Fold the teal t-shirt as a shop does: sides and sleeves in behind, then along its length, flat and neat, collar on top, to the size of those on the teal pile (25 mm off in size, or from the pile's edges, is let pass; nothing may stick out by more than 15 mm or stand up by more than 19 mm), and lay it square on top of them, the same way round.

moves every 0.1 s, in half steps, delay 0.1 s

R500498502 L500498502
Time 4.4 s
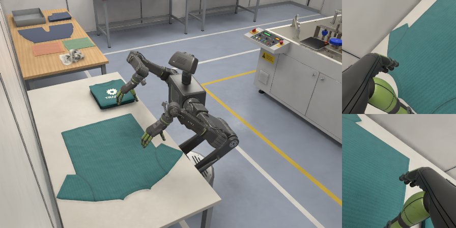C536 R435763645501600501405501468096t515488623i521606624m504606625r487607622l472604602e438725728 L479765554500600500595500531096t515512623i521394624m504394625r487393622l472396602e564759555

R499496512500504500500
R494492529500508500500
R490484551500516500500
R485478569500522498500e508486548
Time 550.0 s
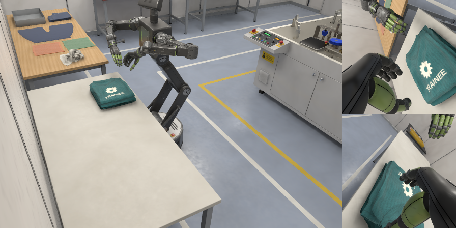C536 R396772803502596473548475416096t515488623i521606624m504607625r488607621l472604602e371733910 L429743727450582474546500411050t515485624i521421625m504421625r488420621l472418609e536705713

R463460517502500506500
R463462517502500506500
R465464517502500506500
R471470516
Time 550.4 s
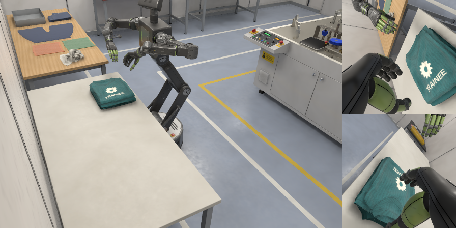C536 R387764806498597475549479416096t515488623i521606624m504607625r488607621l472604602e371728912 L429743727450582474546500411050t515485624i521421625m504421625r488420621l472418609e536705713

R481478511502500502500
R490488507500500502500
hold
R502498502
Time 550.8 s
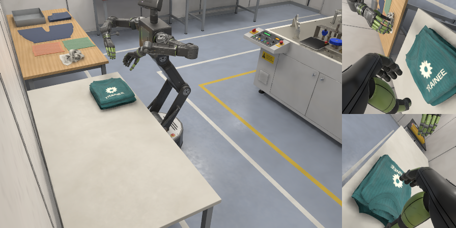C536 R383760808496597475550480416096t515488623i521606624m504607625r488607621l472604602e371726914 L429743727450582474546500411050t515485624i521421625m504421625r488420621l472418609e536705713

hold
hold
hold
R500498502
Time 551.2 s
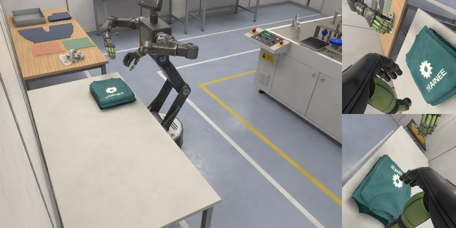C536 R383760808496597475550480415096t515488623i521606624m504607625r488607621l472604602e372726914 L429743727450582474546500411050t515485624i521421625m504421625r488420621l472418609e536705713

hold
hold
hold
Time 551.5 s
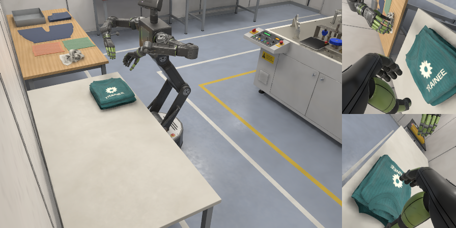C536 R383760808496597475550480416096t515488623i521606624m504607625r488607621l472604602e372726914 L429743727450582474546500411050t515485624i521421625m504421625r488420621l472418609e536705713

hold
hold
hold
hold
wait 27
done
